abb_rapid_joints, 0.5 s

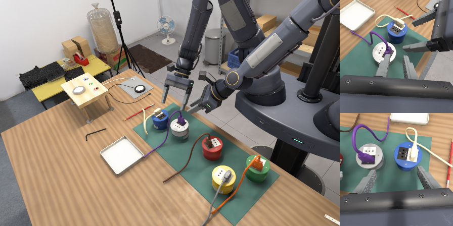R joints 1 25 -63 132 92 47 30, 346 -397 91, 63 13 -77, 20 -98 0, 89. L joints -73 58 -19 103 137 10 44, 341 -289 128, 33 -64 -70, -89 -46 0, 28. Torso joints 497. Camera 800 153 709, -45 -58 -68, -72 69 -11
T_ROB_R: MoveAbsJ [1.3,24.6,-63.1,131.8,91.8,47.5,29.9], vmax, fine, tool0;
T_ROB_R: g_MoveTo 89.4;
T_ROB_L: MoveAbsJ [-72.8,57.9,-19.1,103.0,137.2,10.4,44.1], vmax, fine, tool0;
T_ROB_L: g_MoveTo 27.8;
Set_torso [497.4];

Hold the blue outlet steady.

T_ROB_R: MoveAbsJ [-12.7,28.9,-73.6,116.9,66.6,43.0,66.9], vmax, fine, tool0;
T_ROB_R: g_MoveTo 80.4;
T_ROB_L: MoveAbsJ [-76.6,63.8,-12.5,89.3,136.1,-14.3,62.9], vmax, fine, tool0;
T_ROB_L: g_MoveTo 39.8;
